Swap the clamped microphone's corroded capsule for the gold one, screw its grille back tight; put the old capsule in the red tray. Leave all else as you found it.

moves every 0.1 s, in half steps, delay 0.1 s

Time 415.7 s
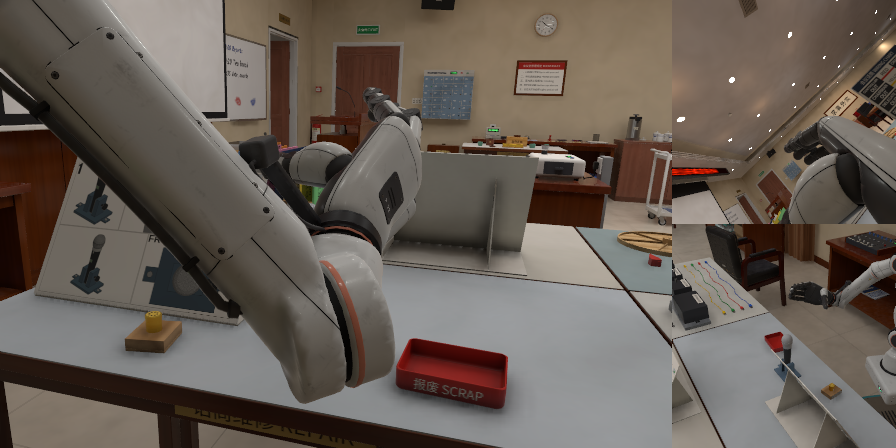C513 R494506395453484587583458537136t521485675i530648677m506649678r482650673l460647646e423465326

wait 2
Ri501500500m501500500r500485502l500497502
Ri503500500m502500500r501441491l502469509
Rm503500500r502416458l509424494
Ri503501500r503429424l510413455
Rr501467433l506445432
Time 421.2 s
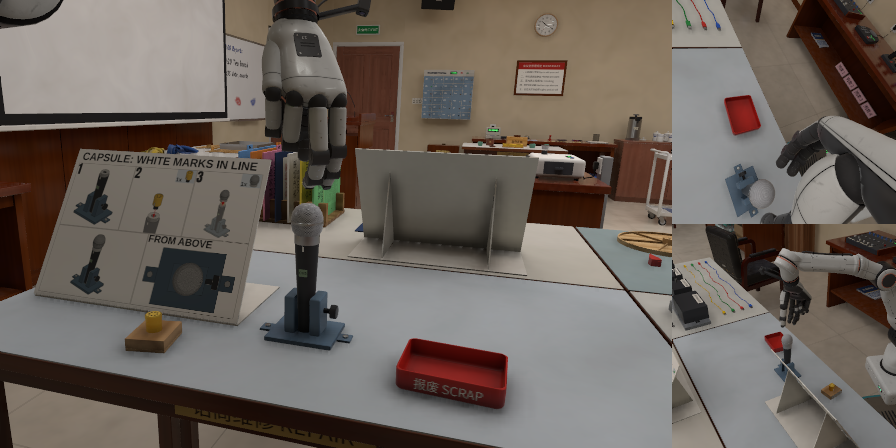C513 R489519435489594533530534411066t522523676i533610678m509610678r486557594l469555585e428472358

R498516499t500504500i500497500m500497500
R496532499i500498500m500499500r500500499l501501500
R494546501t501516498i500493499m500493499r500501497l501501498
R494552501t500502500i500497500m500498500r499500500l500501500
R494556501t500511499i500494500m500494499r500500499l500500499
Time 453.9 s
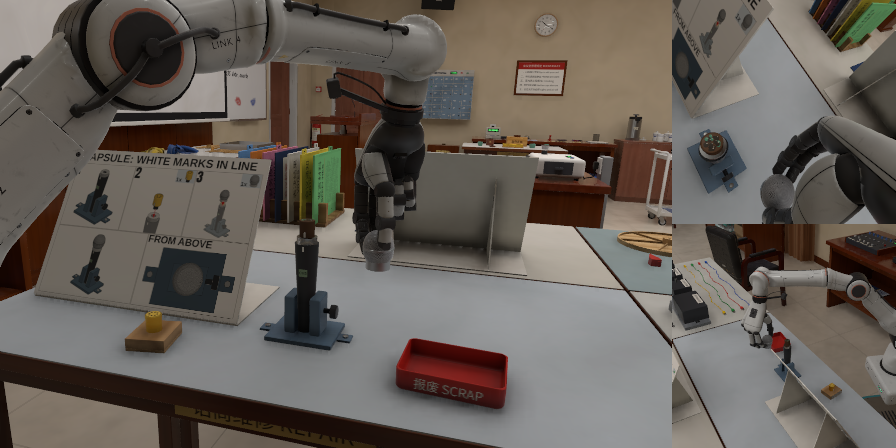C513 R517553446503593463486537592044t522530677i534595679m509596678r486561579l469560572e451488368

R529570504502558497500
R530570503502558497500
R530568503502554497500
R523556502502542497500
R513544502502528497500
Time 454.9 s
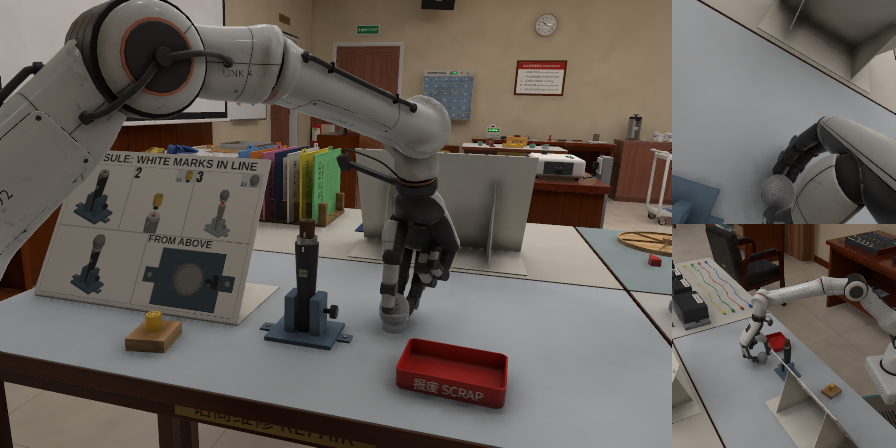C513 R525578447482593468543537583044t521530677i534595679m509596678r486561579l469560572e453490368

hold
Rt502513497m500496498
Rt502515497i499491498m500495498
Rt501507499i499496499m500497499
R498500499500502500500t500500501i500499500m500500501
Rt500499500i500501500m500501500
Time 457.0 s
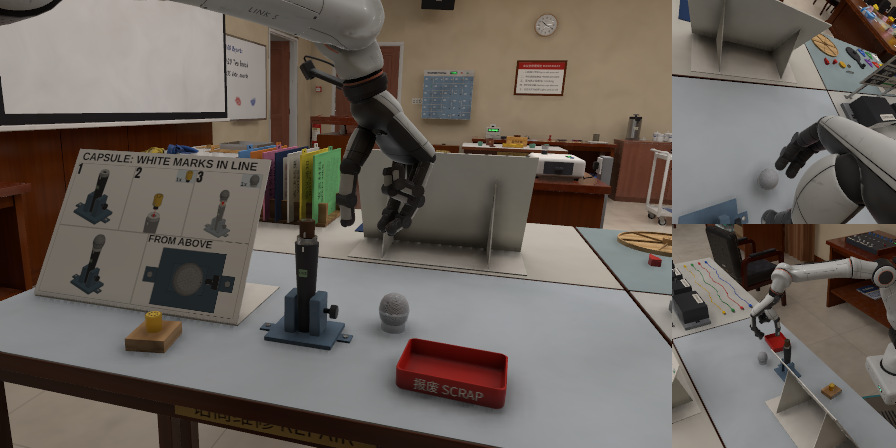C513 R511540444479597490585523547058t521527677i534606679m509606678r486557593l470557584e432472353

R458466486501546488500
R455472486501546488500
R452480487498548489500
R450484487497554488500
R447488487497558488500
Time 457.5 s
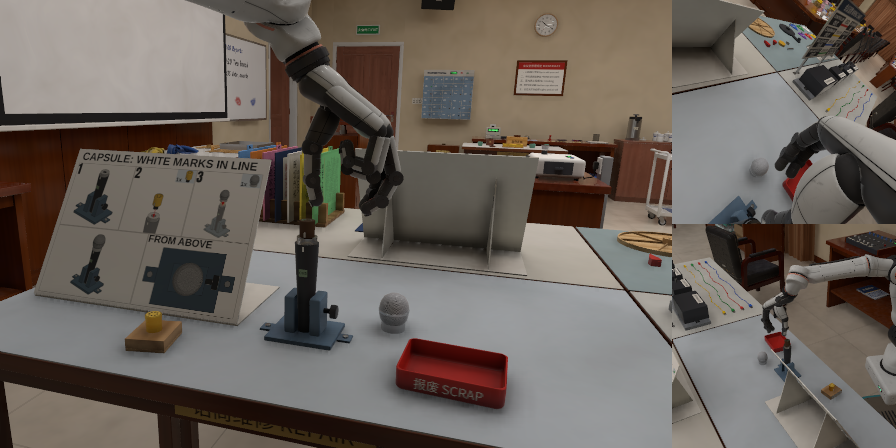C513 R500533441488599501599512504058t521527677i534605679m509606678r486557593l469556584e421467346

R442494487495562486500
R447498490494556488500
R462502494493540492500
R478504496492524497500
hold
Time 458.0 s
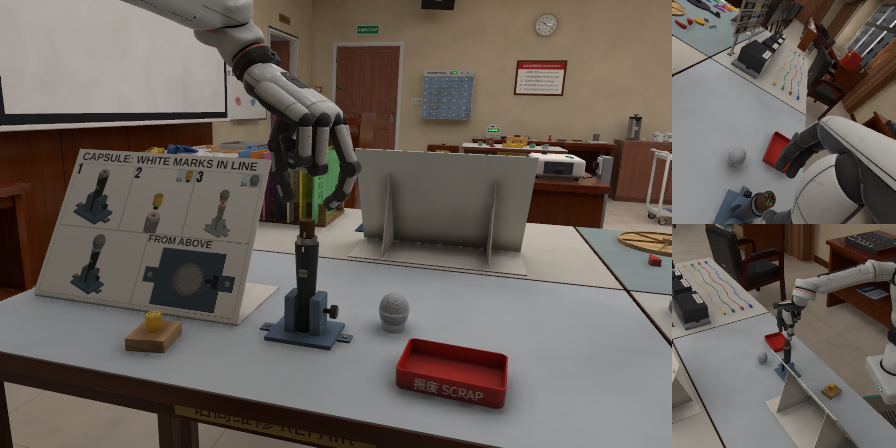C513 R488532438501600502591500458058t521527677i534605679m509606678r486557593l469556584e417467350

hold
hold
hold
hold
R498518496t500503500i500495500m500496500
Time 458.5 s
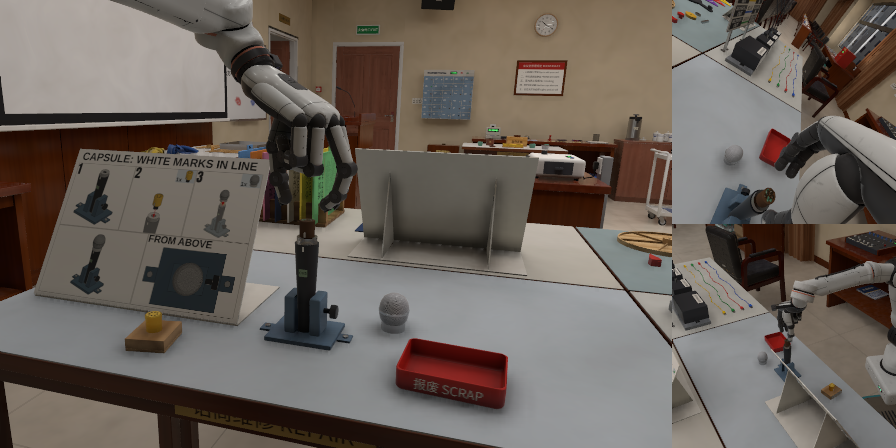C513 R488532438500600500590500456058t521527677i534605679m509606678r486557593l469556584e418468352

R498538496t500508500i500493500m500491500
R498546496t500512500i500493500m500489500
R498538496i500493500m500494500l501500500
R498522496t500504500m500496500
R500506497t500500499i500497499m500498499
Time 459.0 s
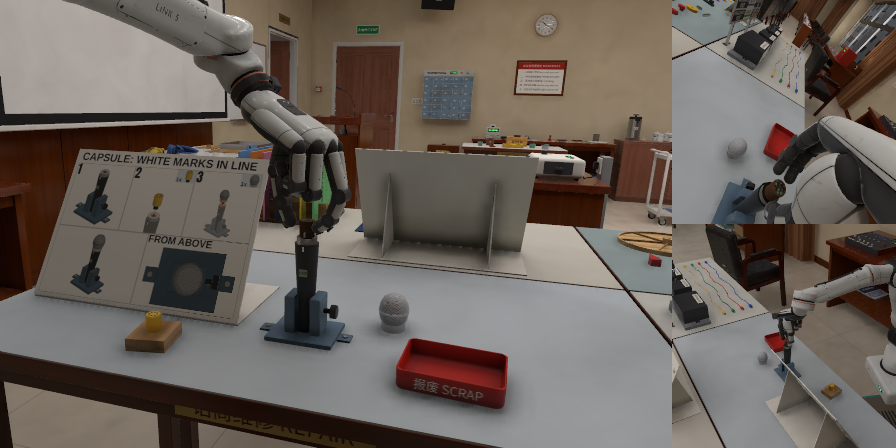C513 R487542438500600500590500456036t522538677i534596679m509595678r486557593l470556584e418468352

Rt500505499i499496499m500495499r500501499l500500499
Rt500501500i500499500m500499500r500501500l500500501
Ri500498500m500498500l500500501
R500498497500502500500t500502500i500496500m500496500r500500501l500500501
Rt500504500i500495500
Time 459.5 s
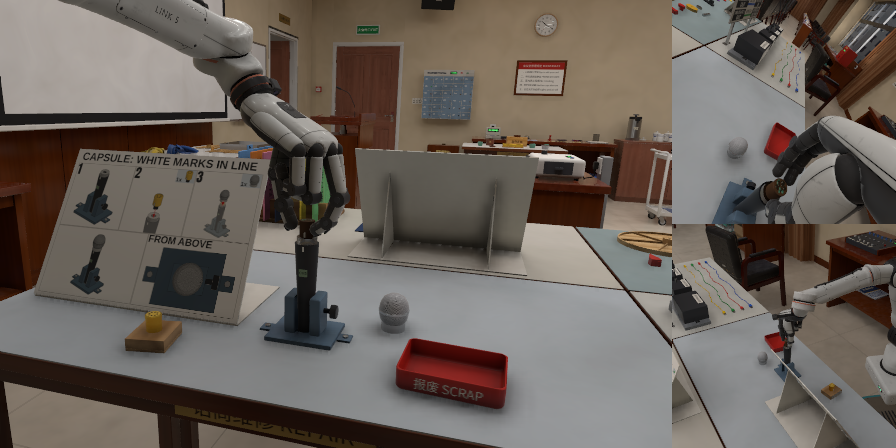C513 R487542438500600500590500456031t522540676i534592678m509592678r486558593l470556585e417468352

Ri500495500m500495500
Rt500503500i500495500m500496500
Rt500503500i500495500m500496500
Rt499503500i500499500m500495500
Rt499499500m500495500
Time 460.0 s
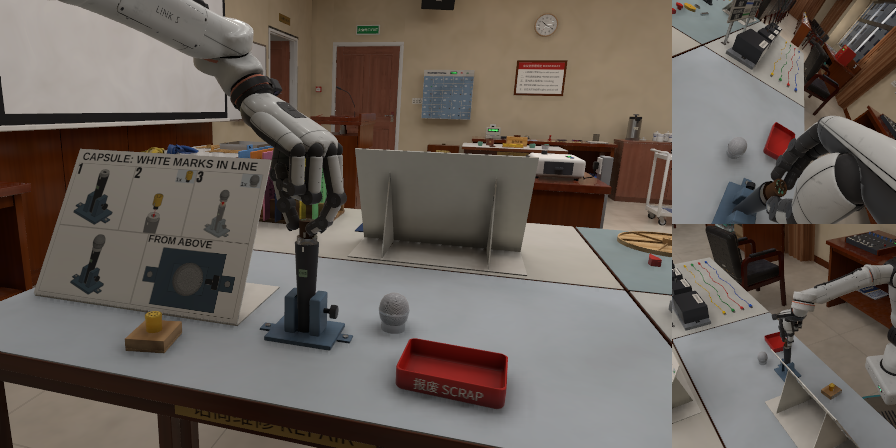C513 R487542438500600500589500455019t522545676i534586679m509584678r486557594l470556585e418468352

Rm500495500
Rt500503499i500497499m500500499
Rt501509498i499494498m499498498r500500497l501500497
Rt501512497i499493498m499497498r500500496l501501496
R501494498t501510498r500500496
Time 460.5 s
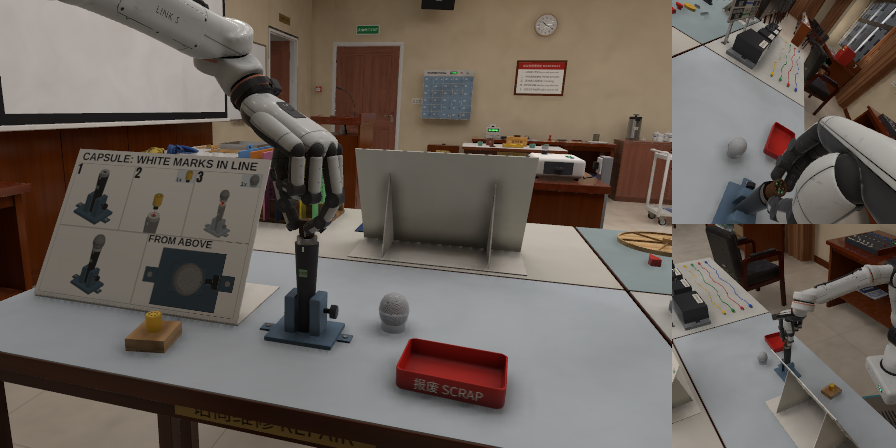C513 R487542438500600500589500455017t521545676i534585678m509581677r486557593l470556584e418468352

R501478498r500500496l501501496
R501460496r500500496
R506452492503500500500r500500496l501501497
R515458486507502498500r499501496l500501497
R535478476511504496500t502509498i499493498r499501496l500500497
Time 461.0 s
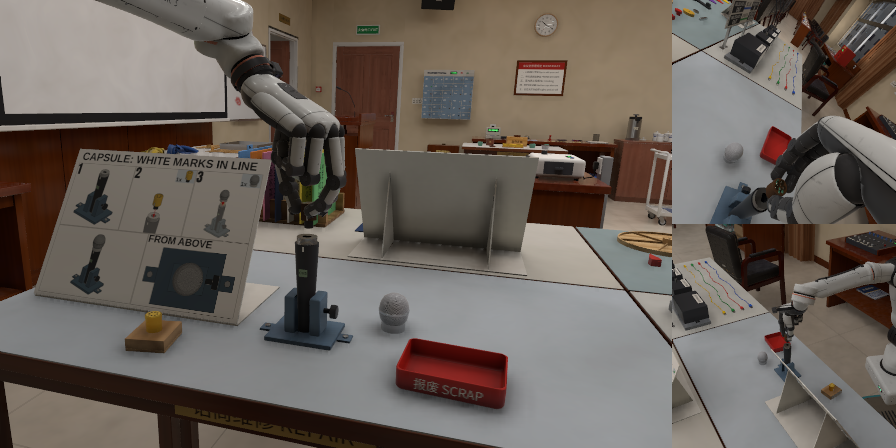C513 R488534437501600501589500455015t521547676i534585678m508580677r486557586l470557578e417468351

R552502464516508492500r499501496l500500497
R570518450521512488500t502510497i498492498r500501496l500501497
R581526443524512485500t501512497m500497499l500501497
R585536441525512484500t501513496i498490497m500496498r500502498l500501498
R579544445523514482500
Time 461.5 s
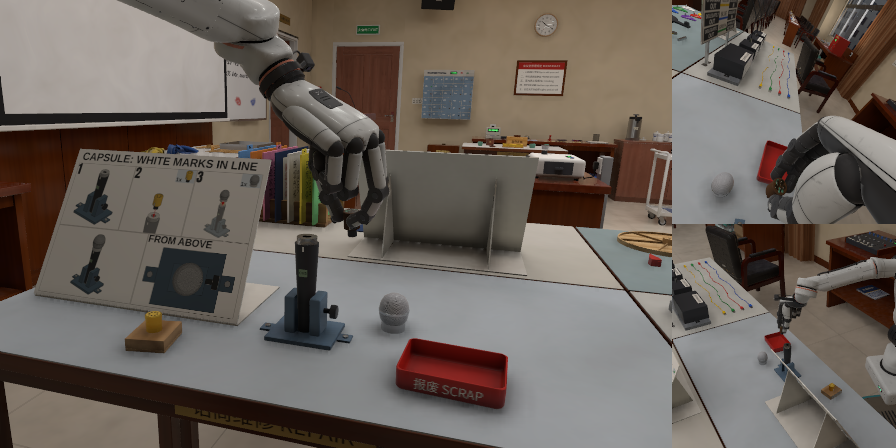C513 R506537427510598518585501448014t521547676i534586679m508580677r486558580l469559573e416465342

R577552445523514482500r499502499
R575558447522514481500t502512497r499502499
R573564450520514483500
R569566452519512482500
R565564454518512483500
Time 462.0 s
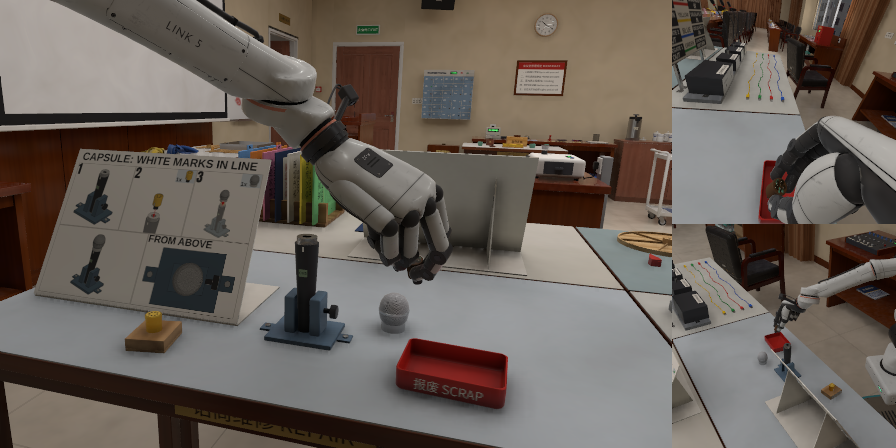C513 R528552414527590535578501438014t520547676i534585678m508580676r485561579l469559572e416465336

R560562457516512485500
R547550468512508487500
R528534479507506490500
R513516490m500497499
R504504495
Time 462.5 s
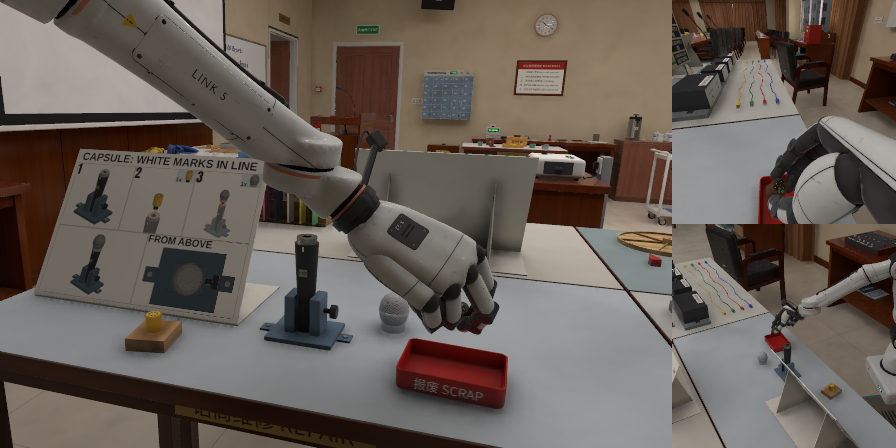C513 R541565406538582543574501433014t520547676i534585678m508580676r485561579l469559572e421466338

R500498500500502497500
hold
R498500499
R500502497
R500512497
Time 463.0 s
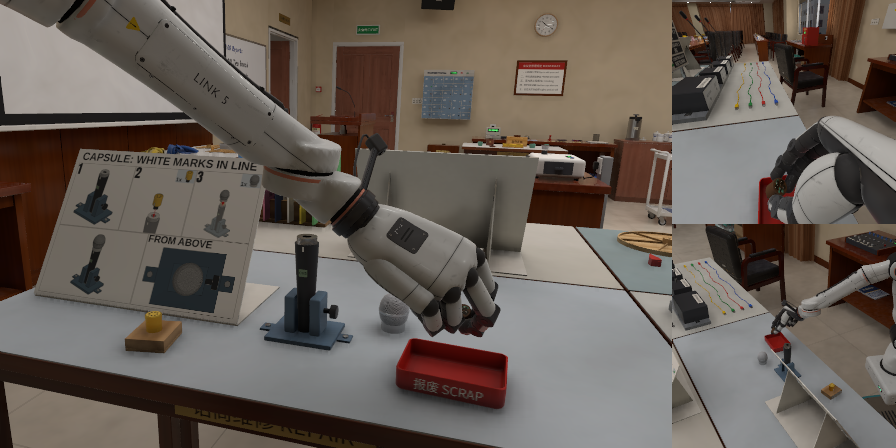C513 R541565406540582542573500432014t520547676i534585678m508580677r485561579l469559572e422466339

R500526500
R500542500
R498552499
R497546498
R498532499
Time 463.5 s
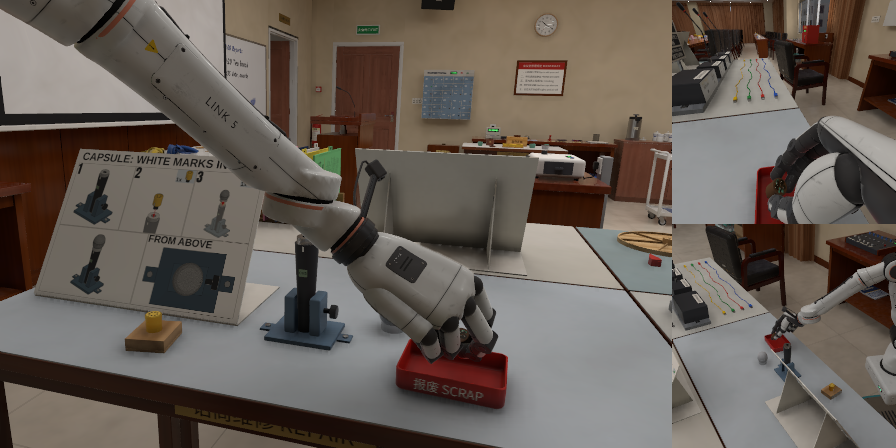C513 R541576406539582542573500432014t520547676i534585678m508580677r485561579l469559572e425467342

R498520499t503513496i498489496m500498499
R498516499
R498510499
hold
Rt503508498i498491497m501500500
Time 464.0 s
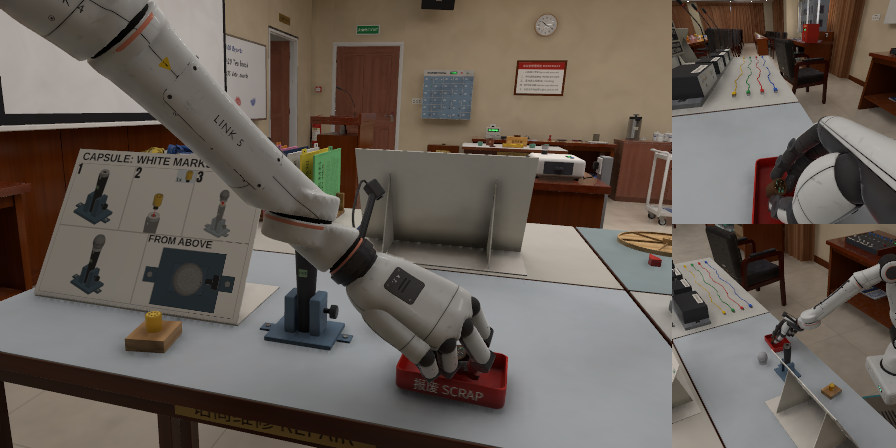C513 R541581406540582542573500432014t520547676i534585678m508580677r485561579l469559572e428468344

hold
hold
hold
R500496500
hold
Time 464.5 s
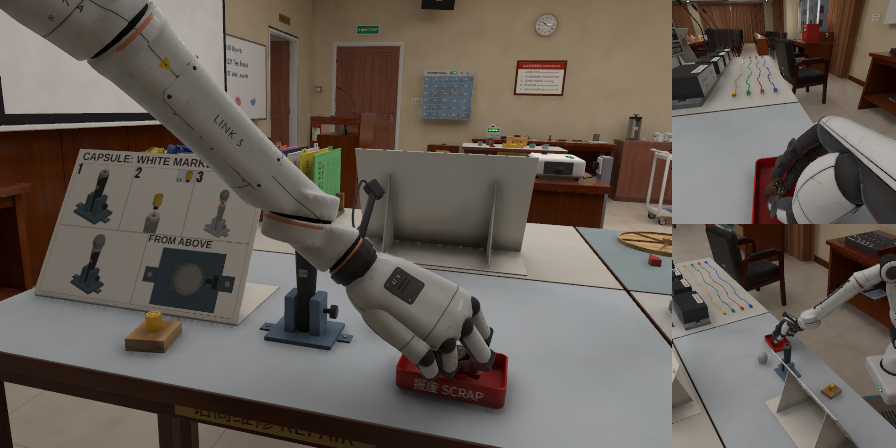C513 R541581406540582542573500432015t521547676i534585678m509581677r485561579l469559572e428468344

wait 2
Rt501504499i499496499
Rt500501500i500499500
Rt500499500i500501500m500501500
Rt500499500i500502500m500502500
Rt500498500i500502500m500503500
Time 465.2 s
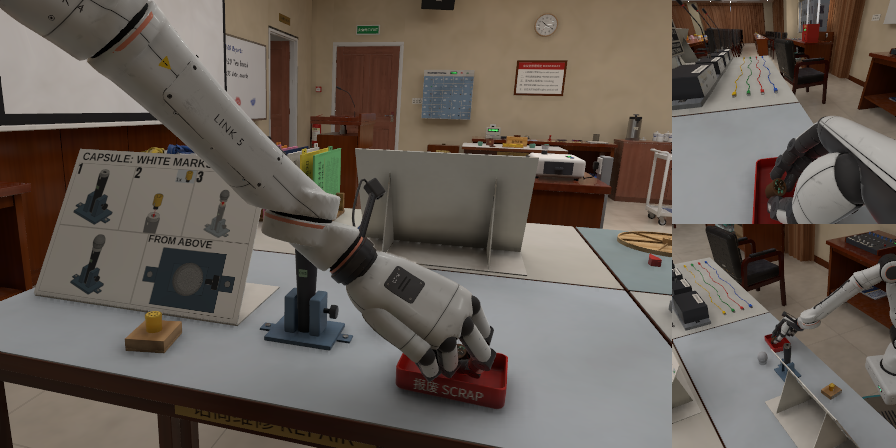C513 R541580406540582542573500432017t521545676i535586679m509581677r485561579l469559572e428468344

R498496499t500497500i500503500m500503500
R496478495t501492500i500508500m500512501r500498505l501498503
R490456490t501489500i499511500m500515501l501496505
R480440490t501492500r500497510l500499506
R469440492498500503500l501499504
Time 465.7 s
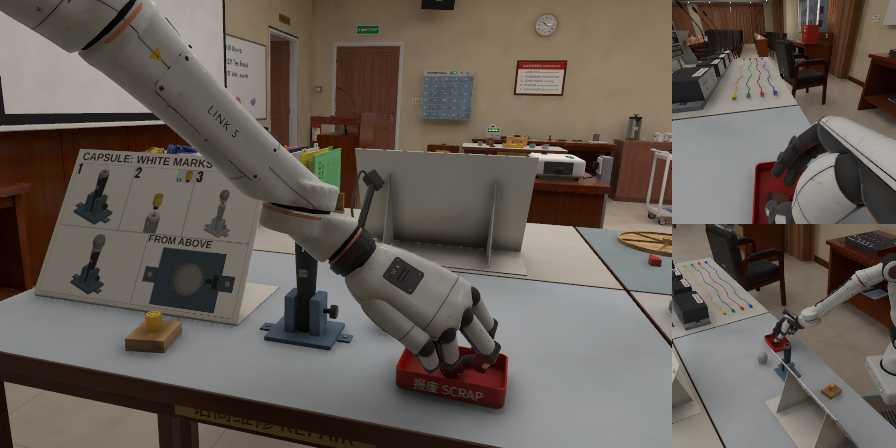C513 R540576406540581542573500432035t521538676i534594678m509593678r486559583l469557575e425467342

R452454501495500506500r500500505
R430472513491500508500r500500503l501500502
R410486523490500510500r500500503l500500502
R398492526489498512500r500500503l500500502
R392494527488498513500r500500502l500500502
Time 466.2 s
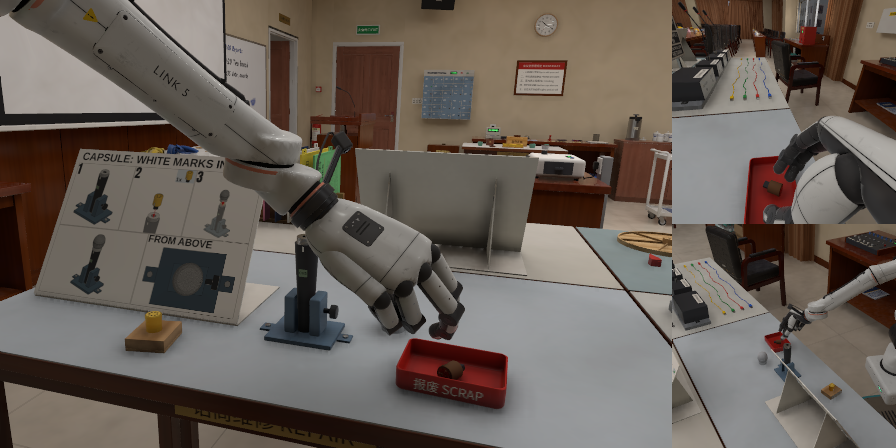C513 R525565407536585538573499431044t522533676i534599679m509599678r486558591l469556581e415464334

R392494527486500515500l501500502
R394494528486500515500l501500502
R393496529488498516500
R394498528488498516500l501499502
R394500528488498516500
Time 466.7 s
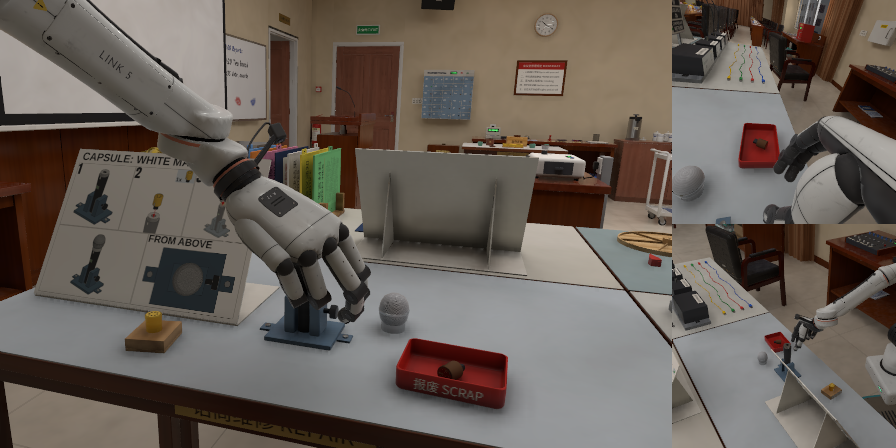C513 R495564413527593527573499431044t522533676i534599679m509599678r486558594l470556584e410464332

R391500528486500515500l500500501
R392500527486500515500
R394502528487498518500
R391504528487498518500
R392504527488500516500
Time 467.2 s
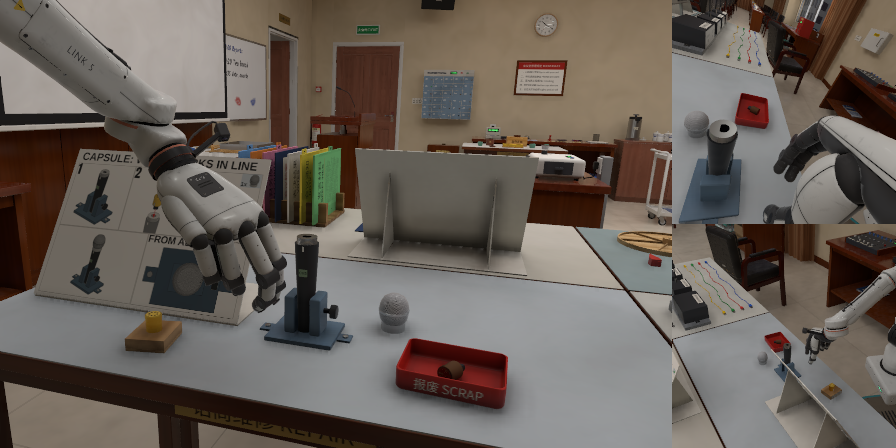C513 R466564420516598515573499431044t522533676i534599679m509599678r486557594l469556585e409464336

R391504528488500516500
R395504526488500516500
R401504525488500516500
R423504519490498513500
R448502513494498508500
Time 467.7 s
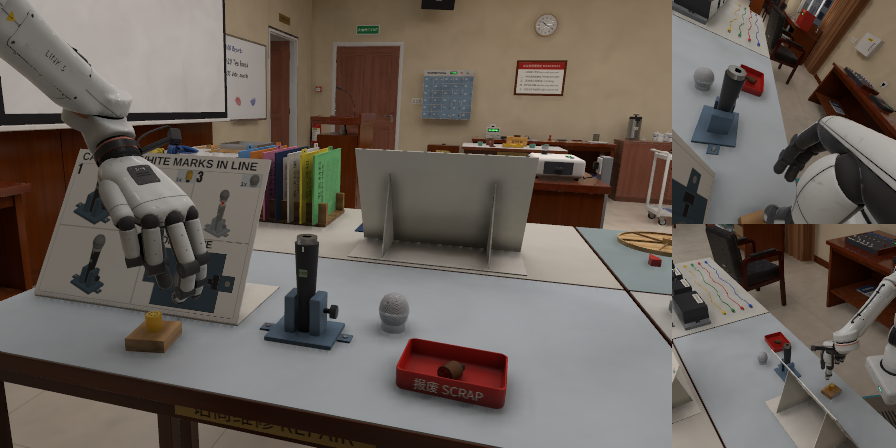C513 R437565426504600503572499431044t522533676i534599679m509599678r486557594l469556585e407466347

R472500507
R492500501
R501500498500500503500
hold
R501502498t500503500i500495500m499497500
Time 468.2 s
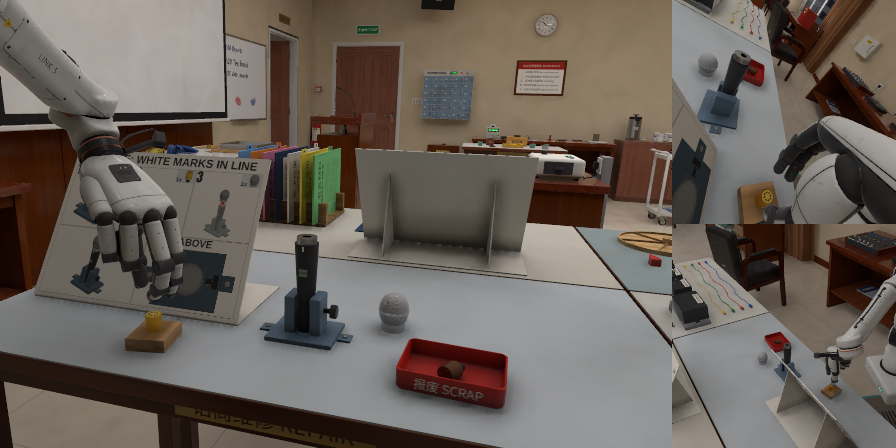C513 R429565428501600500573499432044t522533676i534599679m509599678r486557594l469556585e406467350

R500514497t500505500m499495500
R501528496m500496500
R502540494i500497499
R503544492t500506499i500496499m500497499r500500498l501500498
R500540493t500501500i500500499m499500500r500499500l501500500
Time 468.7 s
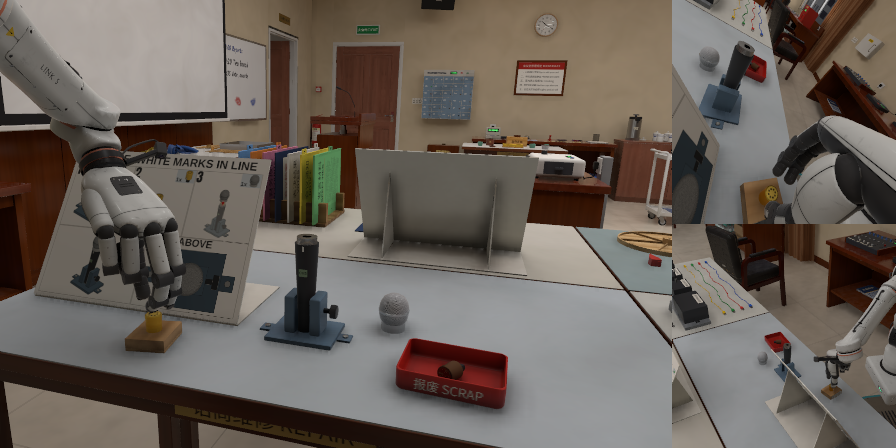C513 R429571428501600500573499432035t522538676i534594678m509594678r486557594l469556585e406467352

R499530494i500502500m500501500r500500501
R501516496r500500501l500500501
hold
hold
hold
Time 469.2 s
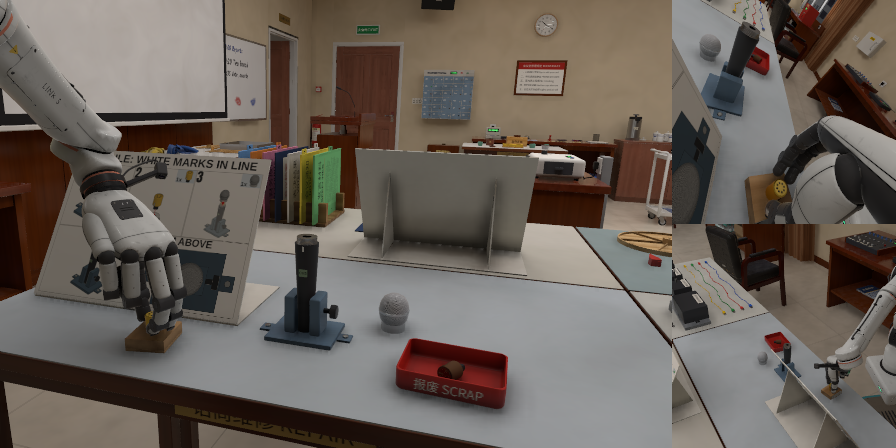C513 R429578427500600500573500432034t522539676i534594678m509595678r486557594l470556585e406468354

Rm500499500
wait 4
Rt500504500i500496500m500495500
R501498498500498500500
Rt500504500i500496500m500495500
Rt500504500i500496500m500495500
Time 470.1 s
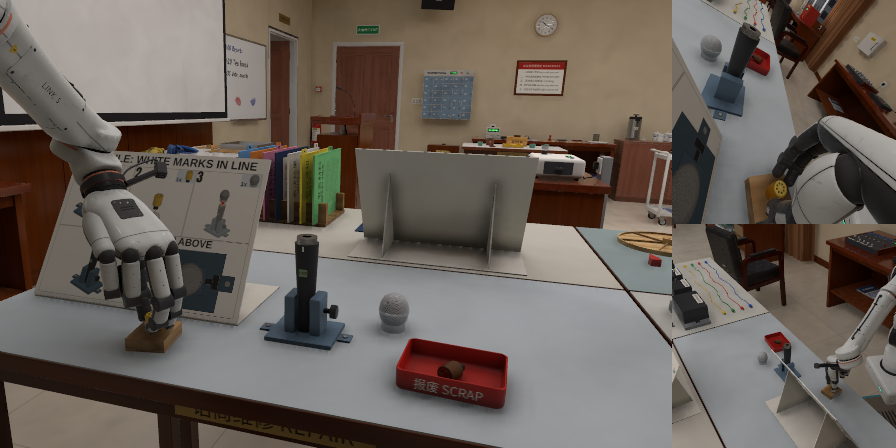C513 R430578427500600500573500432026t522543676i534591678m509589678r486557594l470556585e406468354

Ri500496500m500495500
Rt500504500i500496500m500495500
Rt499504500i500496500m500495500
Rt499499500i500501500m500495500
R501500498t500503499i499498499m500498499
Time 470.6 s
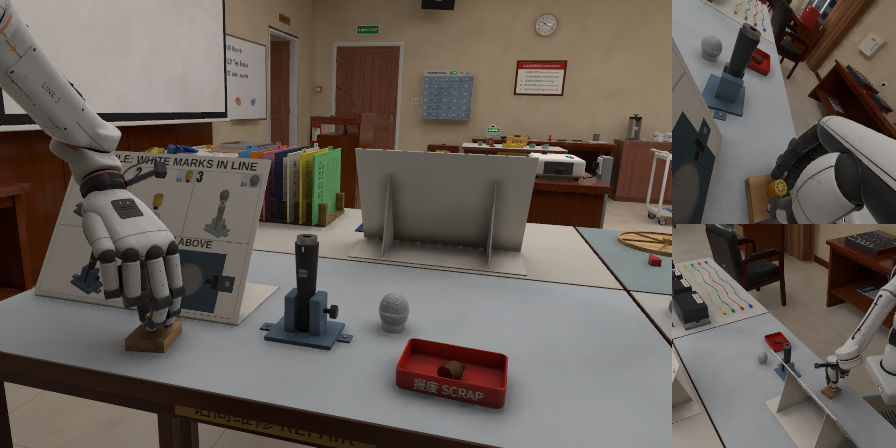C513 R430578427500600500574500432018t521546677i534586678m509583678r486557594l470556585e406468354

Rt501511497i499496499m500497498r500500497l501500497
Rt502514496i499494498m500497497r500500496l501501496
R501494498r500500496
R501478498i499493498m499495498r500500496l501501496
R502456497t501511497i499492498r500500496
